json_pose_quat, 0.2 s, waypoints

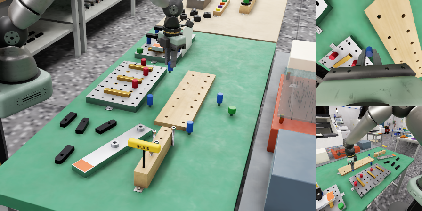R 484 -368 900, 0 0 -100, -17 -99 0, 20. Base. Camera -694 -1235 1547, 68 53 -50, 63 -78 3
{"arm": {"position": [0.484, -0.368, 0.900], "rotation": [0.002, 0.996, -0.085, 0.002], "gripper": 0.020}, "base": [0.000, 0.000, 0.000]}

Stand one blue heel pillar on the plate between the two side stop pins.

{"arm": {"position": [0.435, -0.351, 0.908], "rotation": [0.000, 0.996, -0.086, 0.000], "gripper": 0.000}}
